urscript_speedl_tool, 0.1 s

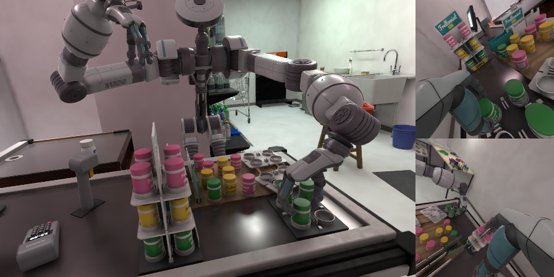R -224 -19 799, 0 100 0, 58 0 -81, 119, tips 21 -14 152, 30 130 154, 6 130 155. L 235 398 563, 0 100 -2, 99 0 14, 53, tips 21 -21 153, 30 -95 155, 6 -94 154. Camera 469, -2 31 95, 100 7 0

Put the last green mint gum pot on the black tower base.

speedl(in_tool([0.000, 0.000, 0.000, 0.00, 0.00, 0.00]), a=5) # right
rq_move(0) # right
set_thumb([0.000, 0.000, 0.000]) # right
set_index([0.000, 0.000, 0.000]) # right
set_middle([0.000, 0.000, 0.000]) # right
speedl(in_tool([0.010, -0.016, -0.106, 0.00, 0.00, 0.00]), a=5) # left
rq_move(139) # left
set_thumb([0.000, 0.000, 0.000]) # left
set_index([0.000, 0.000, 0.000]) # left
set_middle([0.000, 0.000, 0.000]) # left
